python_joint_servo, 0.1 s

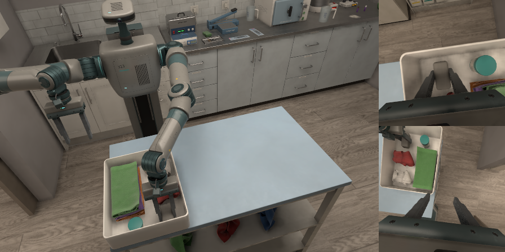R joints 119 50 -97 113 -75 93 -118, 556 -267 1116, 14 0 -99, 0 -100 0, 76. L joints 90 -3 -106 34 95 -69 39, 851 7 872, 25 0 -97, 0 -100 0, 45. Torso joints 664. Base. Camera 1361 31 1761, -74 15 -66, 26 96 -7
right.servo_j([2.072, 0.875, -1.687, 1.965, -1.302, 1.627, -2.057])
right.gripper.move(0.076)
left.servo_j([1.574, -0.061, -1.858, 0.599, 1.650, -1.212, 0.684])
left.gripper.move(0.045)
torso.move(0.664)
base.move(0.000, 0.000, 0.000)

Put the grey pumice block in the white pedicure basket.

right.servo_j([2.070, 0.869, -1.686, 1.965, -1.302, 1.626, -2.052])
left.servo_j([1.573, -0.065, -1.856, 0.591, 1.651, -1.215, 0.679])
left.gripper.move(0.042)
